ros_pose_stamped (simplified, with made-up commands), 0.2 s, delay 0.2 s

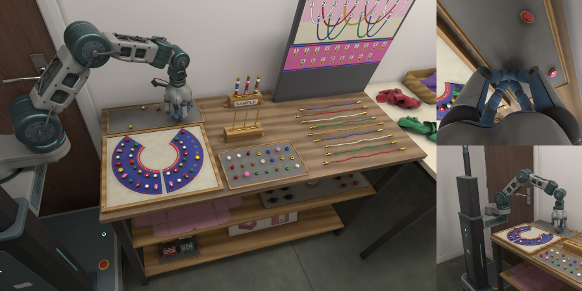R 224 -598 33, 0 0 -100, 24 -97 0, 9, tips 0 -14 157, 14 0 157, 0 14 157, -15 0 157. Base. Camera -612 -480 787, 63 -23 -74, -26 -96 7
pose: {position: {x: 0.2244, y: -0.5978, z: 0.0330}, orientation: {x: 0.993, y: 0.120, z: 0.002, w: 0.001}}
gripper: {position: 0.0089}
thumb: {thumb_x: 0.0000, thumb_y: -0.0136, thumb_z: 0.1573}
index: {index_x: 0.0135, index_y: 0.0000, index_z: 0.1573}
middle: {middle_x: 0.0000, middle_y: 0.0143, middle_z: 0.1569}
ring: {ring_x: -0.0148, ring_y: 0.0000, ring_z: 0.1569}
base: {forward: 0.0000, left: 0.0000, turn_left: 0.000}

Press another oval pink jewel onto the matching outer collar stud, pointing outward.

pose: {position: {x: 0.2304, y: -0.5988, z: 0.0280}, orientation: {x: 0.993, y: 0.120, z: -0.001, w: 0.003}}
gripper: {position: 0.0000}
thumb: {thumb_x: 0.0000, thumb_y: -0.0090, thumb_z: 0.1549}
index: {index_x: 0.0072, index_y: 0.0000, index_z: 0.1540}
middle: {middle_x: 0.0000, middle_y: 0.0081, middle_z: 0.1537}
ring: {ring_x: -0.0084, ring_y: 0.0000, ring_z: 0.1536}
